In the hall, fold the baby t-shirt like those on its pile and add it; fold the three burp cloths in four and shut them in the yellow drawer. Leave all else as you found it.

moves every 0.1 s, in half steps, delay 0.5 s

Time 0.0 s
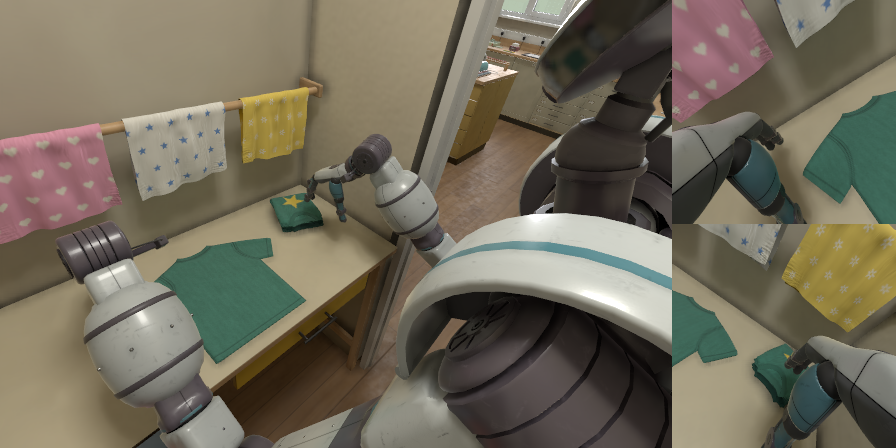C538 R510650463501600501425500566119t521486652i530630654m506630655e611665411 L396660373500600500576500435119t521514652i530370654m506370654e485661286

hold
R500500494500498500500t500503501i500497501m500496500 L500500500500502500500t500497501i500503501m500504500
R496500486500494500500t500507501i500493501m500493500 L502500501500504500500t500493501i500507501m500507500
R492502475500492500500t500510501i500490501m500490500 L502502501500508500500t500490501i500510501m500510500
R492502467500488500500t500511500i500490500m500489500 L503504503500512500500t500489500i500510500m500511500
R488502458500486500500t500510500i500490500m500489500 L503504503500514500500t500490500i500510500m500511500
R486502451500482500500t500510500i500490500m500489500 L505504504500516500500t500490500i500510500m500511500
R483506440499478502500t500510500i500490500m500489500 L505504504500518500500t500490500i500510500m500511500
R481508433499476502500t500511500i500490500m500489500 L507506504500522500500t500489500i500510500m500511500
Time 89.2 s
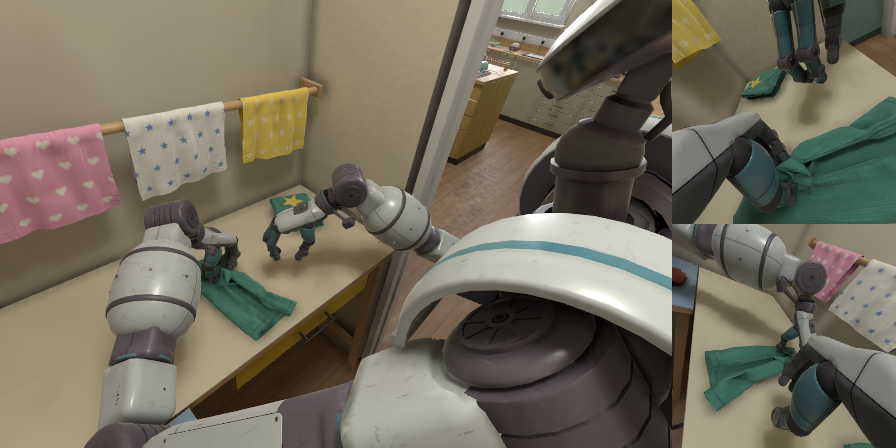C538 R487656412491600500401491493036t521530653i530586655m506586655e615659422 L441676411495599489460488409034t522470653i530415654m506415655e451633286

L509500516
L511500519
L510500518
L508500515
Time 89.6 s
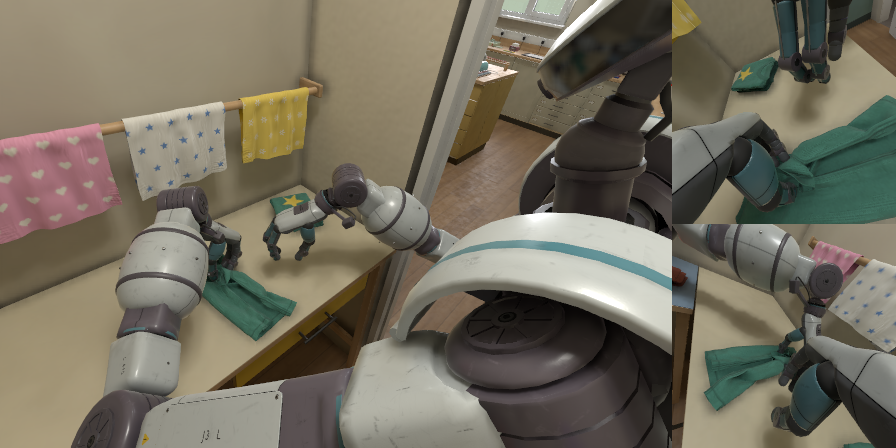C538 R487656413491600500401491493036t521530653i530586655m506586655e615659422 L441675412490597478459476412034t522470653i530415654m506415654e449630292

L506500510502500499500
L505492506507500496500
L501484502512500495500
L500472500512500495500
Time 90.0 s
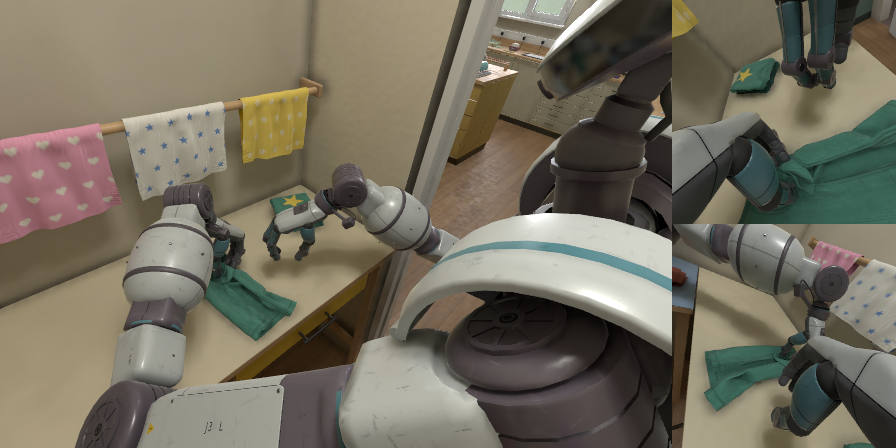C538 R487656412491600500401491493036t521530653i530586655m506586655e615659422 L443675415490597478459476412034t522470653i530415654m506415654e450631296

L500466500512500495500
L500466500510500494500
L500472497509500495500
L500476497507500496500
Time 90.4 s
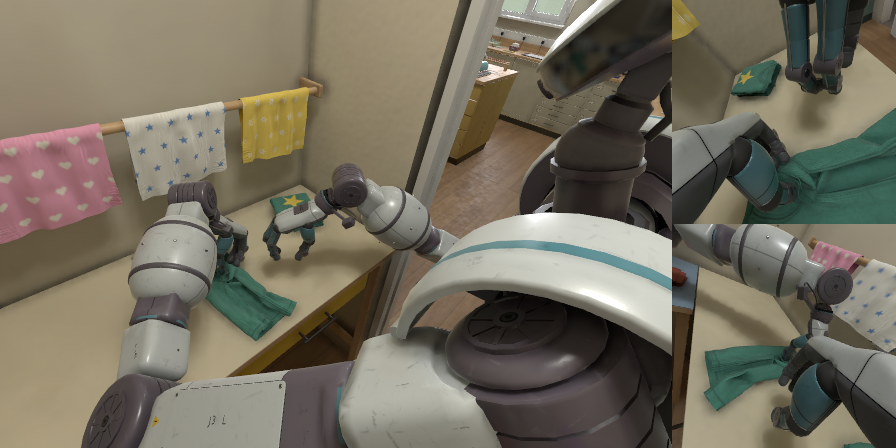C538 R487656413491600500401491493036t521530653i530586655m506586655e615659422 L445674417491598481458479412034t522470653i530415654m506415654e451631295

L499482498
L500490500502500499500
hold
hold
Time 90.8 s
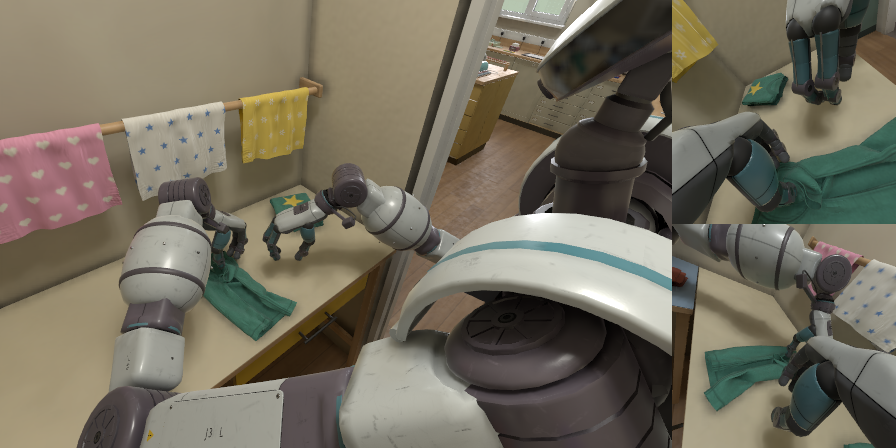C538 R487656412491600500401491493036t521530653i530586655m506586655e615659422 L445667418495599489458488410034t522470653i530415654m506415654e450631292

hold
L497500500502502499500t500499500m500501500
L496502498503504497500t500495500i500503500m500505500
L495504497506508498500t500495500i500504500
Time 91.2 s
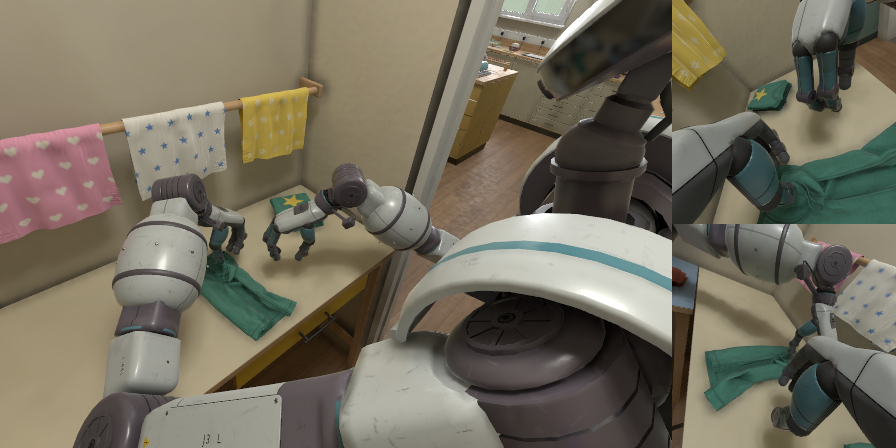C538 R487656412491600500401491493036t521530653i530586655m506586655e615659422 L445664417496600492458491410034t522470653i530415654m506415654e450631291

L492506497507512496500t500495500i500504500m500505500
L490510495507512496500t500496500i500504500m500505500
L492514497507512496500t500496500i500504500
L496516498506512498500i500504500
L499516498503510497500t500493498i500504499m500503499
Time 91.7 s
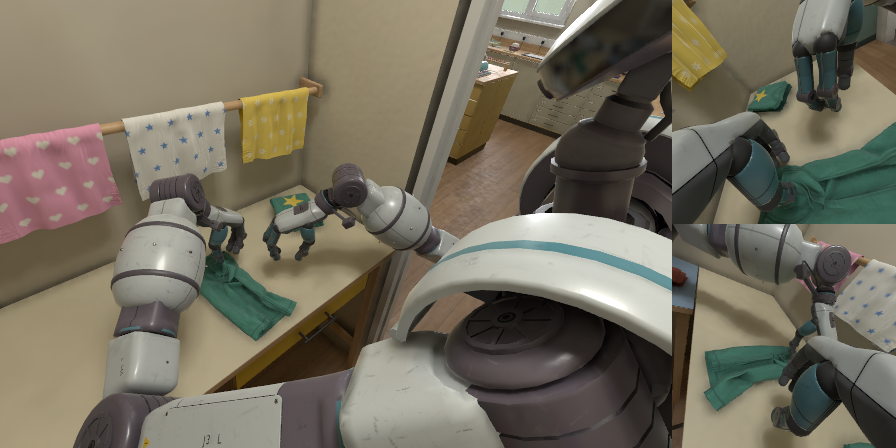C538 R487656412491600500401491493036t521530653i530586655m506586655e615659422 L444664417497600494456493411029t522467653i530417654m506418655e450631291

L499522498502506499500t499500500i500500501m500501500
L500526500502506499500t500497499i500501499m500501499
L501522502500504500500t501492498i500506498m500503499
L500516500t500501500i500501500m500499500
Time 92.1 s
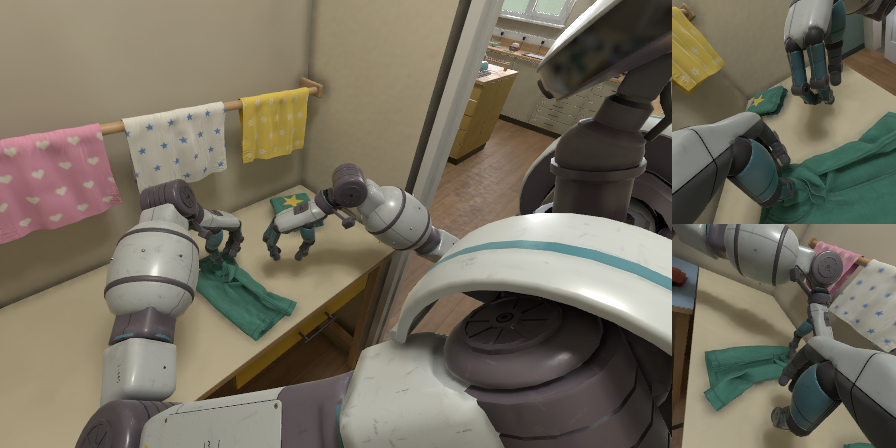C538 R487656412491600500401491493036t521530653i530586655m506586655e615659422 L443667417499600499448499415018t522462653i530422654m506423655e451632290

Lt499504501i500498501m500498501
hold
L500500500
hold
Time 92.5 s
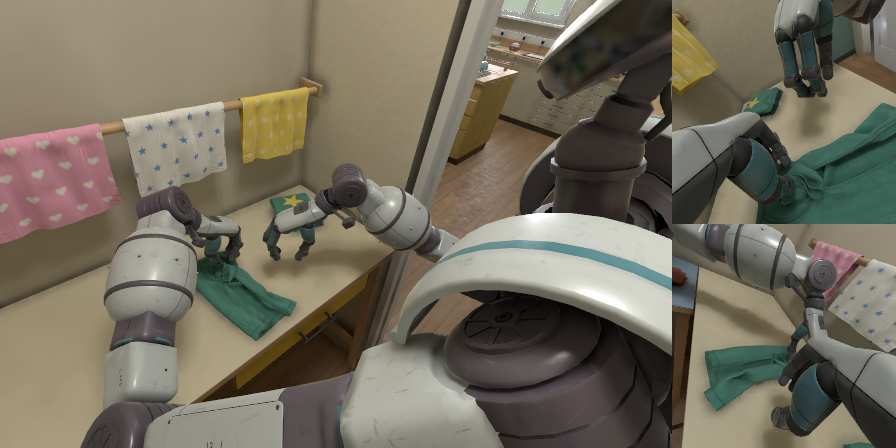C538 R487656412491600500401491493036t521530653i530586655m506586655e615659422 L443671417501600501443501418013t522458652i530424654m506425654e452634290

hold
hold
hold
Lt500498500i500501500m500502500
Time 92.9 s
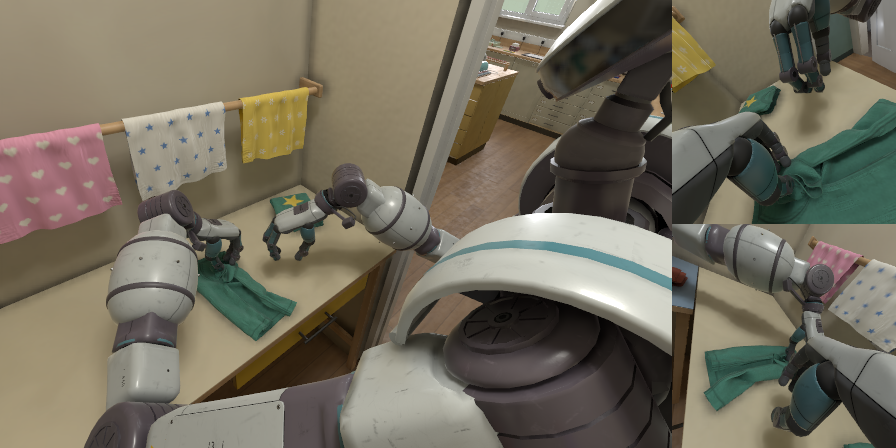C538 R487656412491600500401491493036t521530653i530586655m506586655e615659422 L443673417500600500443500418016t521460653i530424654m506424654e452634290

Lt500496500i500504500m500505500
hold
Lt500496500i500504500m500505500
Lt500497500i500504500m500505500
Lt500497500i500504500m500505500
Lt500496500i500505500m500505500
Li500505500m500505500
Lt500496500i500505500m500505500
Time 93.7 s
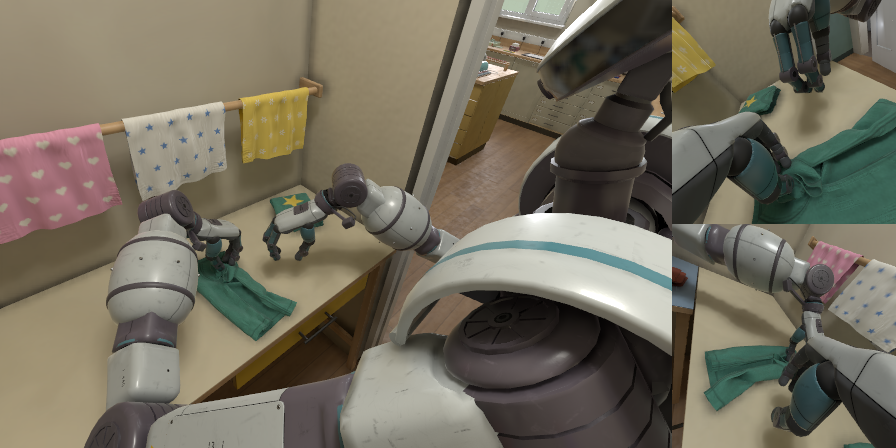C538 R487656412491600500401491493036t521530653i530586655m506586655e615659422 L443673417500600500443500418008t521457653i530427654m506428655e452634290

Lt500496500i500505500m500505500
Lt500496500i500506499
Lt500495500
Lt500494500m500501499
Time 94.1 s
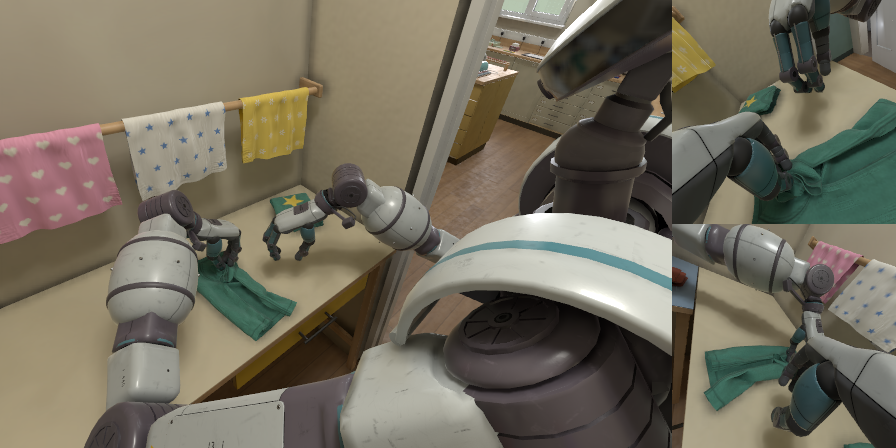C538 R487656412491600500401491493036t521530653i530586655m506586655e615659422 L443673417500600500443500418000t522453653i530432655m506434655e452634290

Lt501488496i499508497m500504497
Lt503474489i499518493m501509495
Lt505462481i498527488m502513493
Lt505462481i497528487m502511494
